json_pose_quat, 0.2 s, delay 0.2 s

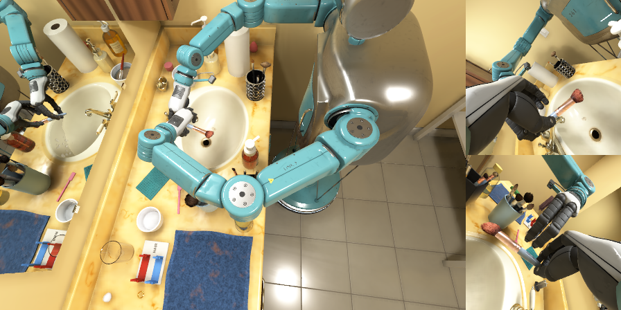R 593 128 172, 22 22 -95, 18 95 26, 5, tips 15 37 125, 22 57 126, 5 57 125. L 542 158 194, 10 -34 -93, 29 91 -30, 28, tips 15 -25 124, 21 -68 125, 4 -68 125. Base. Camera 274 541 859, 14 -40 -91, -98 -15 -8
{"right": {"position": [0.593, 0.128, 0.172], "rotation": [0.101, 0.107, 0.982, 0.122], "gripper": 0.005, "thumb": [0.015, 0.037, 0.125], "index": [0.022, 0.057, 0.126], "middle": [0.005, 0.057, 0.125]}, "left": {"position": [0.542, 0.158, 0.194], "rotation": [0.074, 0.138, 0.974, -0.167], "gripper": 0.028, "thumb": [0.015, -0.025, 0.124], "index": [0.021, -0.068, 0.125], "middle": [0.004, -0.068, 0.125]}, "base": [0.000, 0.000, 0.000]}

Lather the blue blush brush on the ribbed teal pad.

{"right": {"position": [0.593, 0.130, 0.171], "rotation": [0.103, 0.104, 0.981, 0.128], "gripper": 0.000, "thumb": [0.018, 0.056, 0.118], "index": [0.021, 0.043, 0.121], "middle": [0.004, 0.051, 0.123]}, "left": {"position": [0.542, 0.157, 0.194], "rotation": [0.074, 0.138, 0.973, -0.167], "thumb": [0.015, -0.026, 0.124], "index": [0.021, -0.068, 0.126]}}
